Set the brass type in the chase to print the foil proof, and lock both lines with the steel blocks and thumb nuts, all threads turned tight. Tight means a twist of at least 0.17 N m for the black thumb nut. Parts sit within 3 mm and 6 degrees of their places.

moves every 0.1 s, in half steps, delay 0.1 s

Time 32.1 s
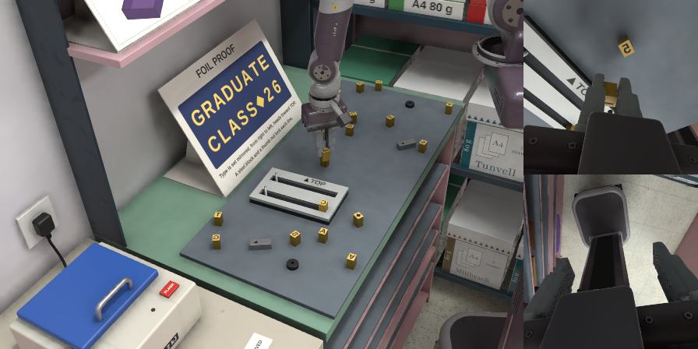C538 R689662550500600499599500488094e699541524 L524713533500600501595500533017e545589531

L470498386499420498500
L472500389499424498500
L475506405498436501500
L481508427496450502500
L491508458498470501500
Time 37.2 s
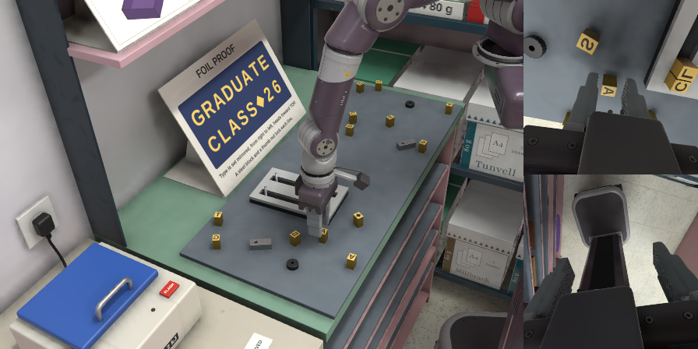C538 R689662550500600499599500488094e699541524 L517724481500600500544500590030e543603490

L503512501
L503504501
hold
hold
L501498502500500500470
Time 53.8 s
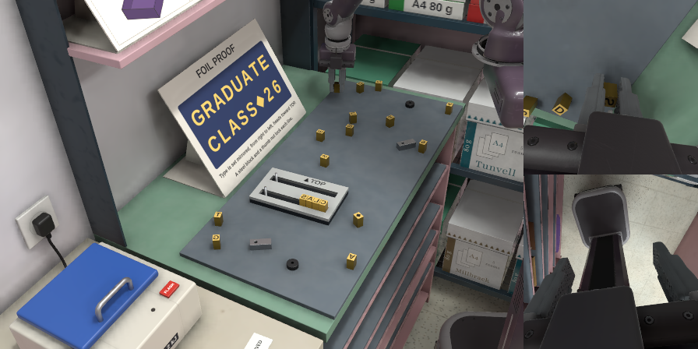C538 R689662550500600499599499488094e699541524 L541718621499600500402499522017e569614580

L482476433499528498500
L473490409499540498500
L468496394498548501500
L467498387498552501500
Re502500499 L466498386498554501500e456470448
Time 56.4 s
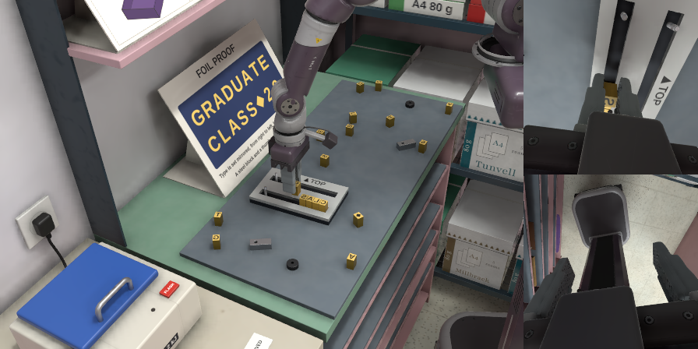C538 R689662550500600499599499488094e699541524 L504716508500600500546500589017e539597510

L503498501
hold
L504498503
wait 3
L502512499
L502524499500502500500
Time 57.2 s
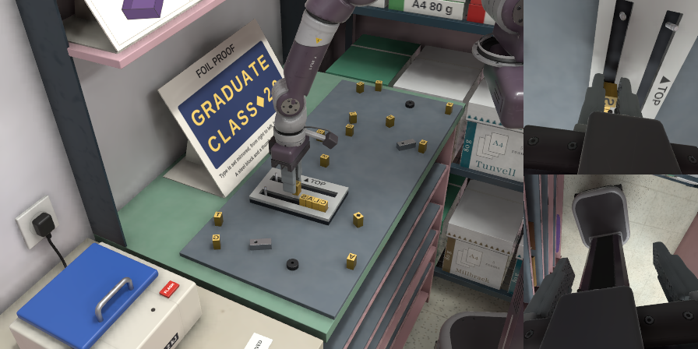C538 R689662550500600499599499488094e699541524 L504716508500600500546500589017e538598510

L503526501
L504520500
L504516500
L504512498
L504510498
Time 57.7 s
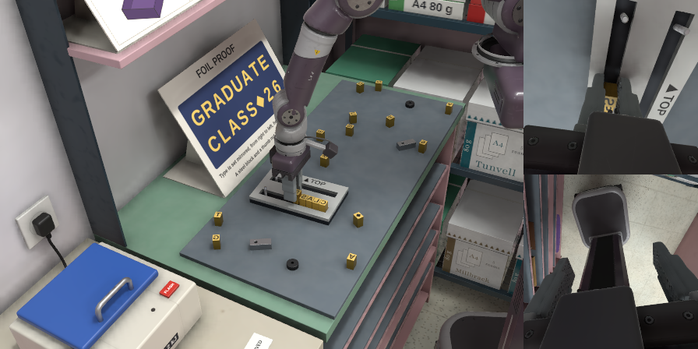C538 R689662550500600499599500488094e699541524 L504722508500600500547500588017e537604510

L504506500
hold
hold
L503498501500500500513
hold
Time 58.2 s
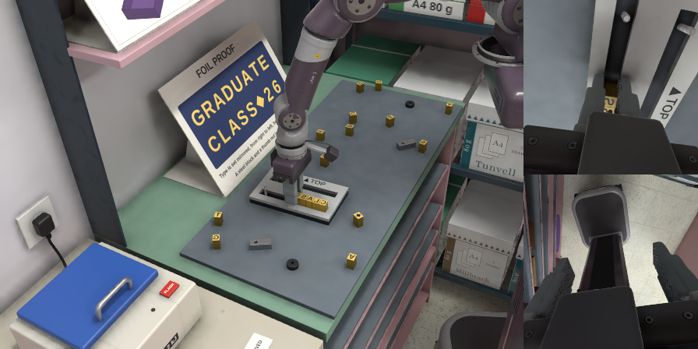C538 R689662550500600499599499488094e699541524 L505724508500600500547500588017e537604510

hold
L500498500
hold
hold
L503484501
L504468500500498500500
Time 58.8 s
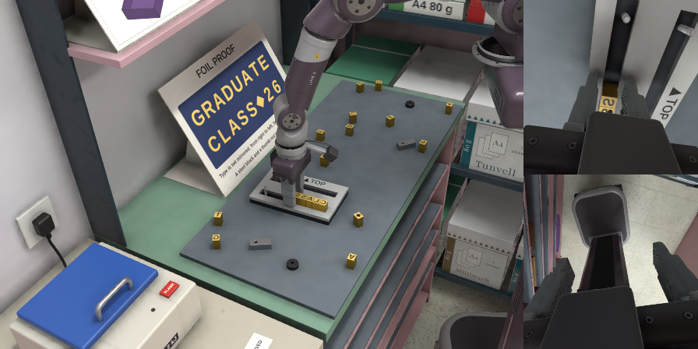C538 R689662550500600499599499488094e699541524 L505723508500600500547500588030e537603510

L514462493500488500500
L530466484500476500500
L553480471500456500500
L573492459500438500500
L585498451500428500500
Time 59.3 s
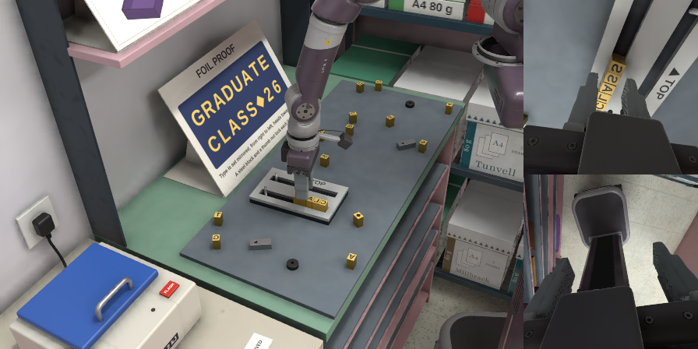C538 R689662550501600499599499488094e699541524 L515716502499600500516500599030e541594505

L587500450499426498500
L584506454501428497500
L577508457500436500500
L556508469500454500500
L531504485500474500500
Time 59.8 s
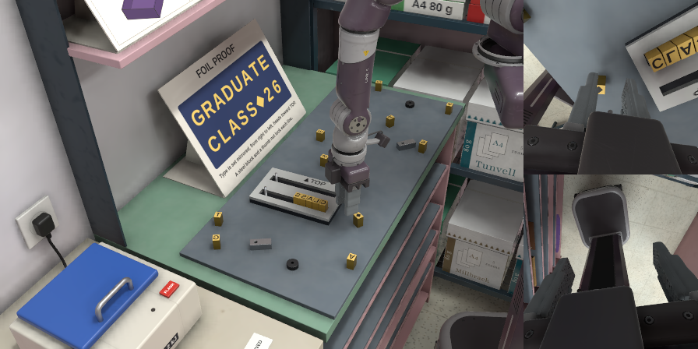C538 R690662550500600499599499488094e699541524 L535718490499600500457500591030e547592494

L514502493
L506500499499498498500
hold
L503498501500500500500
L503500501
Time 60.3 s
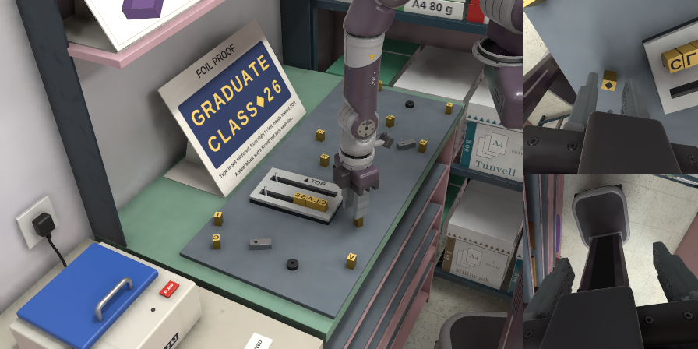C538 R689662550500600499599499488094e699541524 L537718489500600500453500588030e547592493

L503512501500502500500
Re500500500 L503524501e504526503
Re498500501 L503528501500502500500e508532503
Re496500502 L501528502e508530503
L503520501e503524501
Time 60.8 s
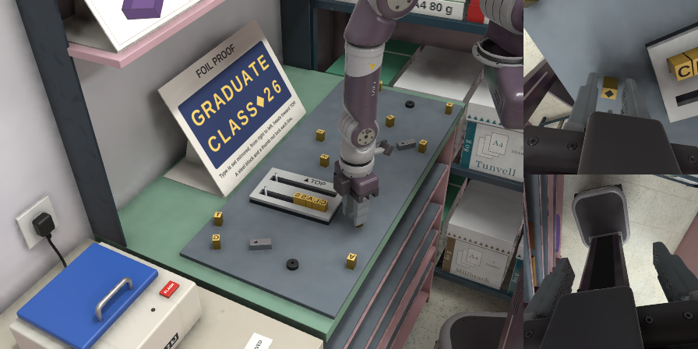C538 R689662550500600499599499488094e699541524 L537724489501600500454500589030e548597493

L503512501e500514500
Re499502498 Le504508503
hold
hold
L503500501500500500470
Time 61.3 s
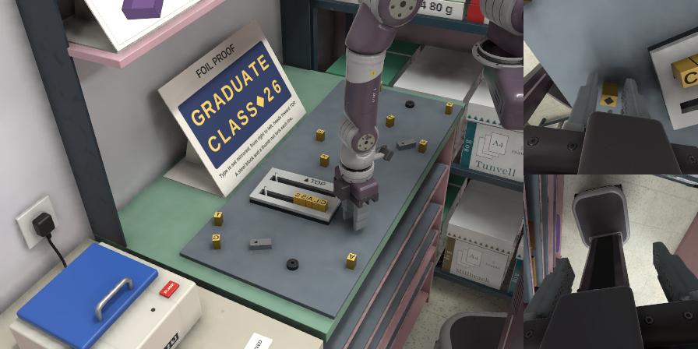C538 R689662550500600499599499488094e699542524 L537726489500600500454500589030e549600493

hold
hold
hold
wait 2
L501484502
L501466502
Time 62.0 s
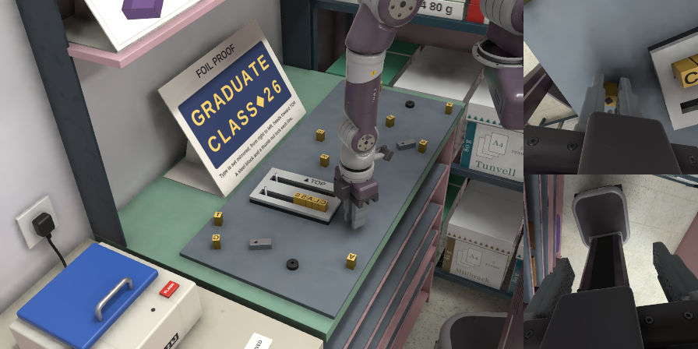C538 R689662550500600499599499488094e699542524 L537726489500600500454500589017e549600493

L500444500500502500500
L495432504500506500500
L471448518500524500500
L446476535500544500500
L420494546500560500500
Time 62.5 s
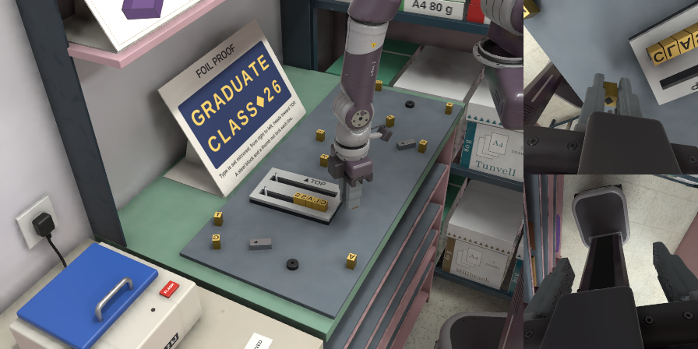C538 R690662550500600499599500488094e699542524 L533713492500600500466500594017e551589496

L406498553500570500500
L401498558500576500500
L406498558501574502500
L421502548501562502500
L439506535501548502500
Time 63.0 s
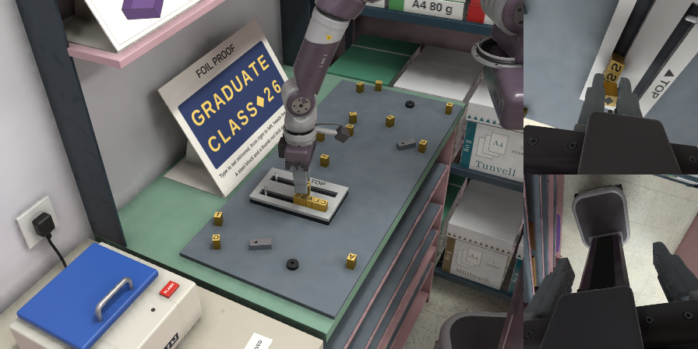C538 R689662550500600499599500488094e699542524 L506714507501600499535500594017e542597510

L466508521501528502500
L488504508
L498500501501502502500
hold
hold
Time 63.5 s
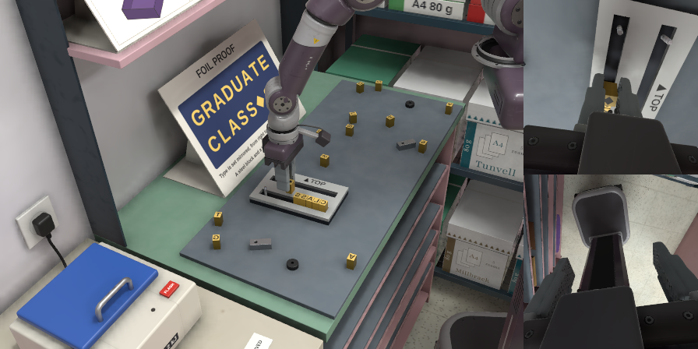C538 R689662550500600499599500488094e699542524 L501715510500600500547500588017e540600512

hold
L503512501
L503524501
L503526501
L504522500
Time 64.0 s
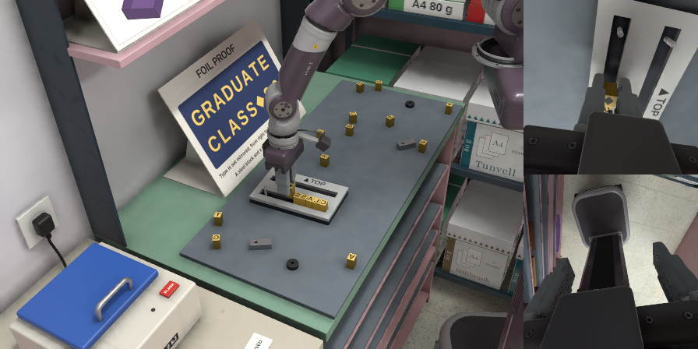C538 R689662550500600499599499488094e699542524 L501720510501600500547500588017e539604512

L504516498
L504512498
L504508500
L504506500
hold
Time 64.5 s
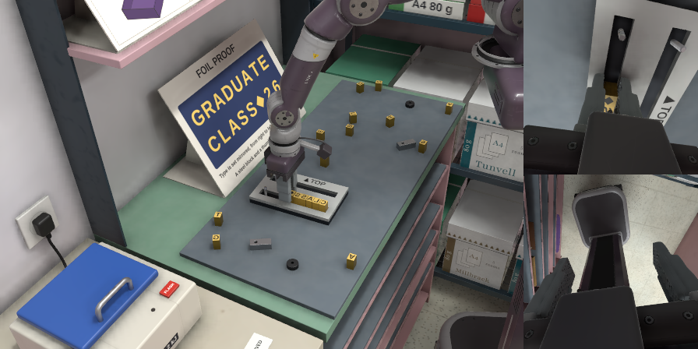C538 R689662550500600499599500488094e699542524 L502724510500600500547500588017e539607512

hold
L502498499500500500513
hold
hold
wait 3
L503484501
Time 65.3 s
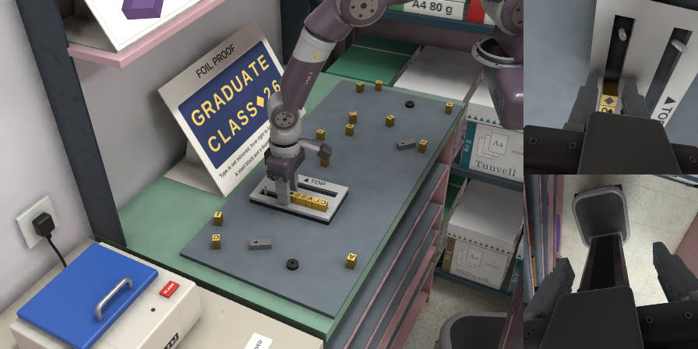C538 R689662550500600499599499488094e699542524 L502724509500600500547500588030e539607511

L504470505
L512464516500506500500
L521466534500512500500
L537480564500522500500
L552492592500532500500
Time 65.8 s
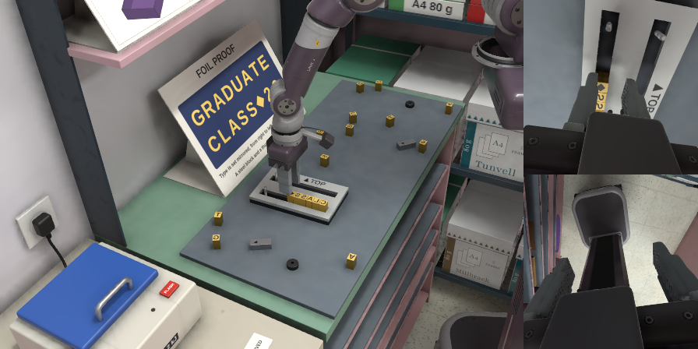C538 R689662550500600499599499488094e699542524 L505717515500600500552500585030e541599517

L560498604500536500500
L564498607500536500500
L565498609502538499500
L565500609502538499500
L564500607501536497500
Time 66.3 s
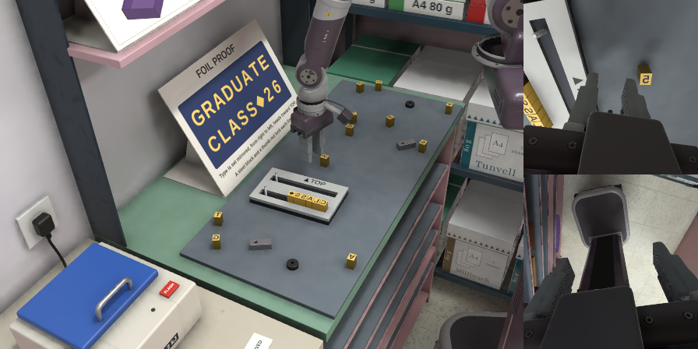C538 R689662550501600499599499488094e699542524 L521716543499600499578501563030e548594538

L562498608502538499500
L563498610502538499500
L565500609502538499500
L565500609502538499500
L564498607502538499500
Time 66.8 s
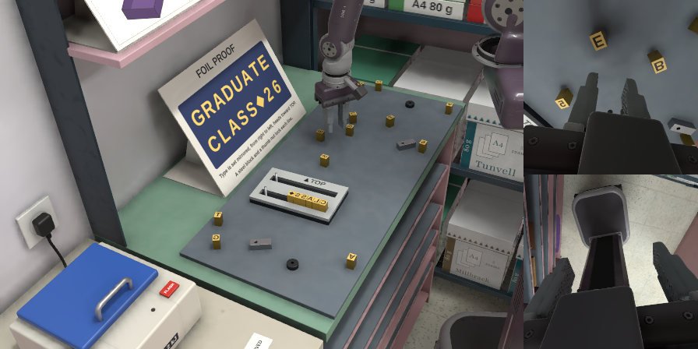C538 R689662550501600499599499488094e699542524 L538716572499600499595501533030e560594559

L565498609502538499500
L564498607501538497500
L564498607501538497500
L565498609502538499500
L562498608504536498500
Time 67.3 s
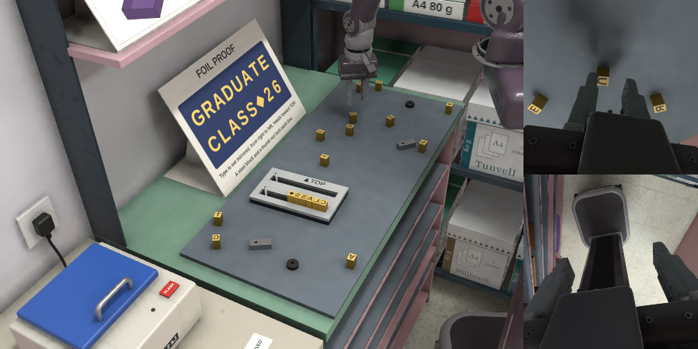C538 R689662550500600499599499488094e699542524 L554716601500600499600500498030e575598576

L562500608504536498500
L562504603502536499500
L558506594502534499500
L540506565502524499500
L522504536503514501500
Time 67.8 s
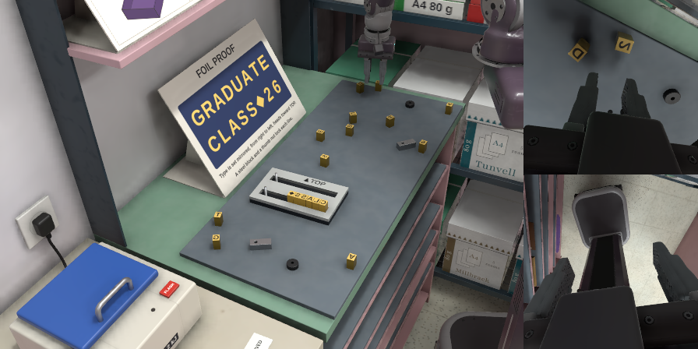C538 R690662550500600499599499488094e699541524 L570718628500600499594500466030e587608586

L510500513
L504498503
L502498499502500499500
hold
hold
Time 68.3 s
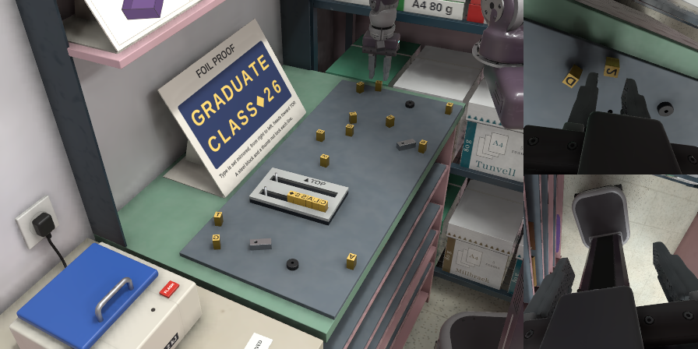C538 R689662550500600499599500488094e699542524 L572718631500600500593500462030e588609587

hold
hold
hold
L500496496
hold
L501498497
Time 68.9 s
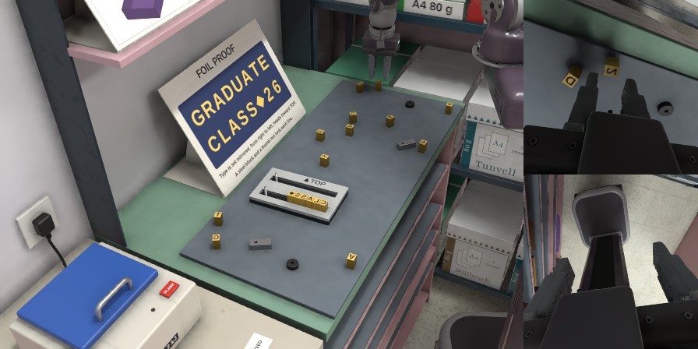C538 R690662550500600499599500488094e699541524 L572718631500600500593500463030e588609587

hold
hold
L501510497
L501524497
L501530497
L501528497
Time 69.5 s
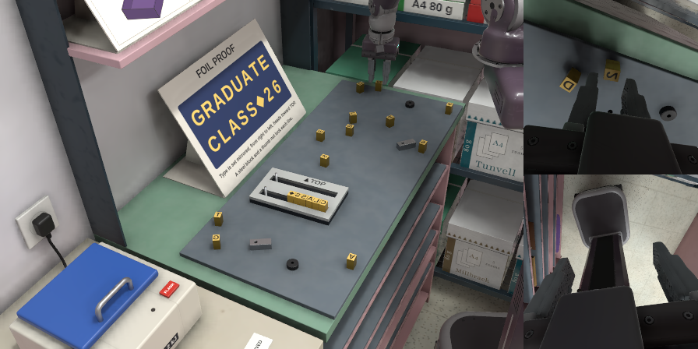C538 R690662550500600499599500488094e699542524 L572722631500600500593500463030e587612587

L502522499
L502512499
hold
L501498497
L501498497500500500470
hold
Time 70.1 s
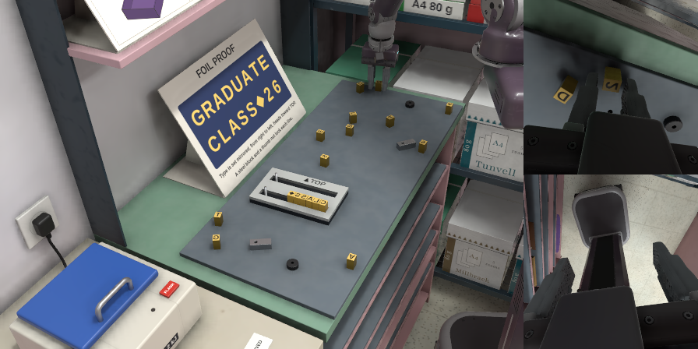C538 R690662550500600499599500488094e699541524 L572727631500600500593500463030e587617588

hold
hold
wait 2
L502482499
L501464497
L500444496500498500500
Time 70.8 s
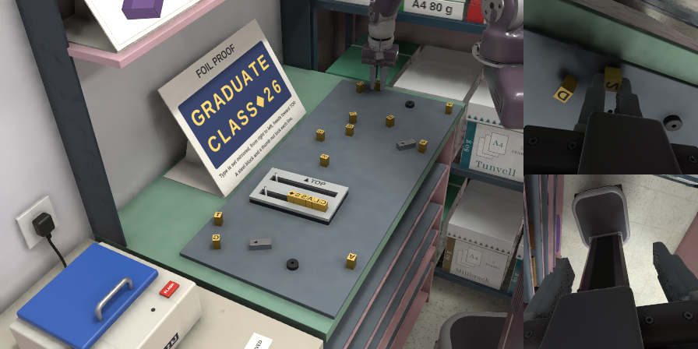C538 R689662550500600499599499488094e699542524 L572724631500600500593500463017e587613587

L497432488500490500500
L485448467500466500500
L469474444499440498500
L454492422499416498500
L443498407499402498500
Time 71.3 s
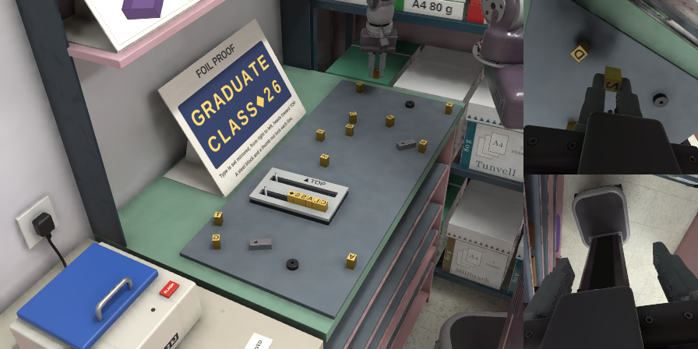C538 R690662550500600499599500488094e699542524 L566713622500600501600500495017e582600582

L441498402498396501500
L441496399498392501500
L444498400500392500500
L444498400500394500500
L441498399498394501500
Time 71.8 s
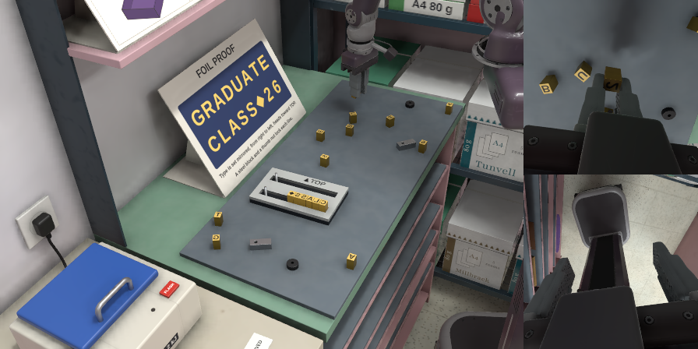C538 R689662550500600499599500488094e699542524 L552713599500600501566499575017e571594572

L440498400497392499500
L441498399498390501500
L441496402498392501500
L441498399500392500500
L441498398500392500500
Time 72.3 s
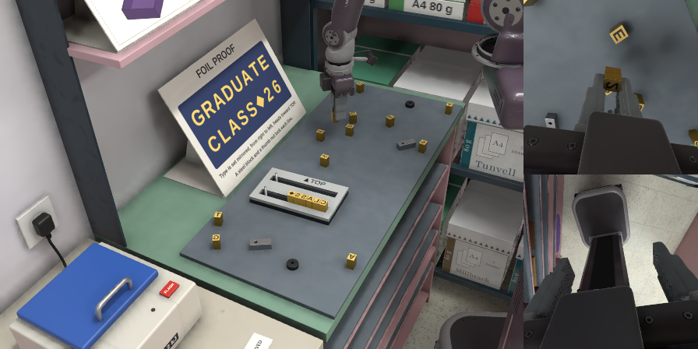C538 R689662550500600499599500488094e699542524 L535713573501600500471500596017e558592556

L441498398498392501500
L440498400498392501500
L441498402498392501500
L441498402498392501500
L440498400496392502500
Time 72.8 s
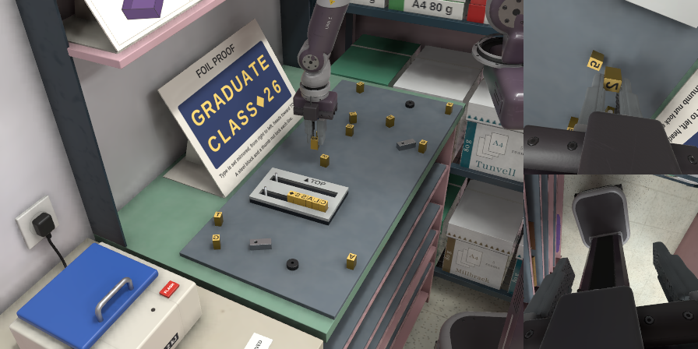C538 R689662550500600499599500488094e699542524 L518713544501600501401501515017e546593533

L441498399498394501500
L440498400498392501500
L441498404498396501500
L453504418496412502500
L464508437496432502500
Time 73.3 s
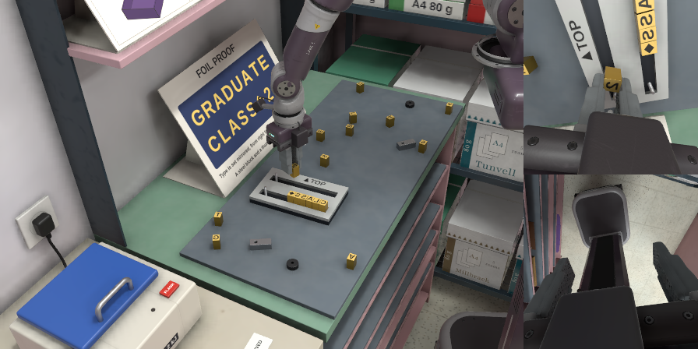C538 R689662550500600499599500488094e699542524 L502713518501600501433501426017e540599516

L478508464499460503500
L490504487
L499500498498498501500
hold
hold
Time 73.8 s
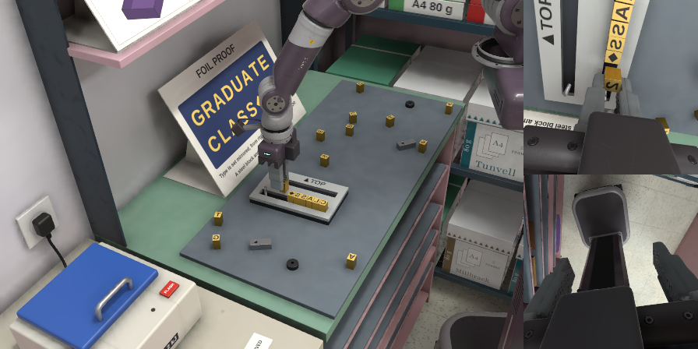C538 R689662550500600499599500488094e699542524 L497715511500600500453500412017e539602513

hold
hold
hold
L504498503
hold
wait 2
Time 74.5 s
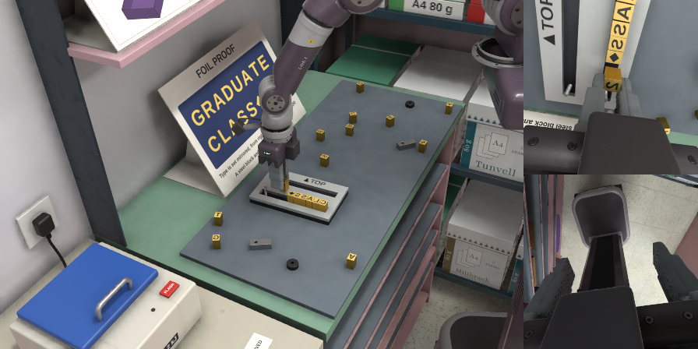C538 R689662550500600499599499488094e699542524 L498715511500600500453500412017e539602513

L503512501
L503524501
L504526500
L504520498
L504516498
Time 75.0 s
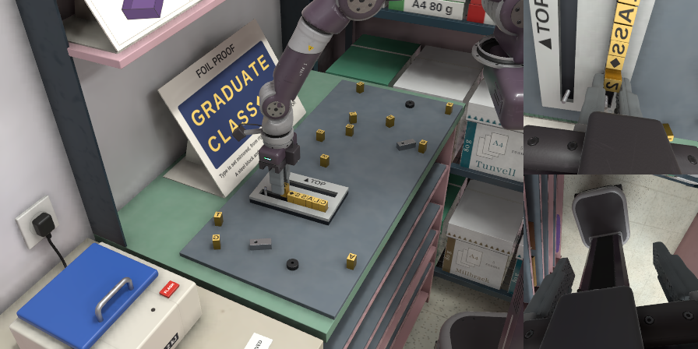C538 R689662550500600499599499488094e699542524 L498720512500600500453500412017e538607513

L504512498
L504508500
L504506500
hold
hold
